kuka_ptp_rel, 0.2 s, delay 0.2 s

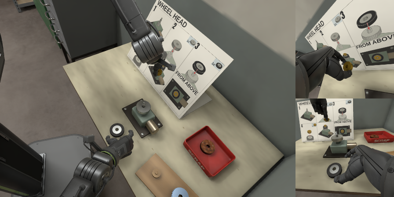R joints 9 59 -47 123 35 -25 70, 398 -113 847, -5 71 -71, 100 7 0, 44, tips 12 0 105, 12 78 106, 5 36 62, -8 33 55, -18 33 50. L joints 108 5 -129 84 81 -77 129, 574 63 954, 0 0 -100, -64 -77 0, 14, tips 13 -20 104, 13 -57 105, 6 -37 53, -8 -36 47, -18 -35 43. Torso joints 741. Base. Camera 374 -377 1458, 21 53 -82, 96 -25 9

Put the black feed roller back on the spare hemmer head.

R: PTP_REL {A1 -0.97, A2 -3.31, A3 -0.16, A4 -1.69, A5 -2.51, A6 -0.46, A7 -0.07}
R: GRIP(39.6)
R: SET_thumb({thumb_x 0.1, thumb_y 0.9, thumb_z -0.5})
R: SET_index({index_x 0.0, index_y -0.2, index_z -0.4})
R: SET_middle({middle_x 0.0, middle_y -0.1, middle_z 0.5})
R: SET_little({little_x -0.4, little_y -0.4, little_z 0.2})
L: GRIP(0.4)
